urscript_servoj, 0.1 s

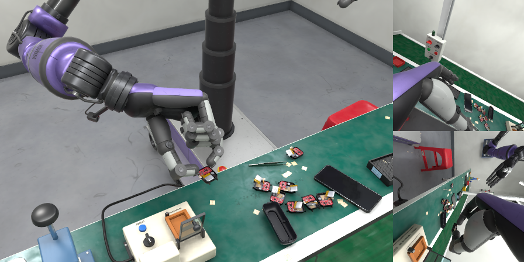R joints 7 49 2 109 91 -58 -109, 748 -474 156, 80 12 -59, -14 99 1, 11, tips 29 55 196, 31 105 199, 11 79 110, -18 75 98, -39 73 89. L joints 48 36 -41 140 33 -92 124, 661 93 367, 29 -77 -56, -83 -49 25, 168, tips 26 18 216, 37 -182 218, 7 -183 219, -22 -184 213, -49 -181 180. Torso joints 473. Camera 1243 -757 767, -67 35 -66, 47 89 0
servoj([0.1151, 0.8533, 0.0415, 1.9047, 1.5942, -1.0145, -1.9077]) # right
rq_move(239) # right
set_thumb([0.029, 0.055, 0.196]) # right
set_index([0.031, 0.105, 0.199]) # right
set_middle([0.011, 0.079, 0.110]) # right
set_ring([-0.018, 0.075, 0.098]) # right
set_little([-0.039, 0.073, 0.089]) # right
servoj([0.8363, 0.6288, -0.7231, 2.4425, 0.5789, -1.6134, 2.1623]) # left
rq_move(0) # left
set_thumb([0.026, 0.018, 0.216]) # left
set_index([0.037, -0.182, 0.218]) # left
set_middle([0.007, -0.183, 0.219]) # left
set_ring([-0.022, -0.184, 0.213]) # left
set_little([-0.049, -0.181, 0.180]) # left
set_torso([0.473])

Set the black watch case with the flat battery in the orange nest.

servoj([0.0788, 0.8592, 0.0787, 1.8800, 1.5515, -0.9672, -1.8830]) # right
rq_move(255) # right
set_thumb([0.030, 0.064, 0.193]) # right
set_index([0.033, 0.095, 0.194]) # right
set_middle([0.011, 0.079, 0.109]) # right
set_ring([-0.018, 0.075, 0.097]) # right
set_little([-0.038, 0.073, 0.089]) # right
servoj([0.8374, 0.6273, -0.7248, 2.4423, 0.5763, -1.6161, 2.1635]) # left
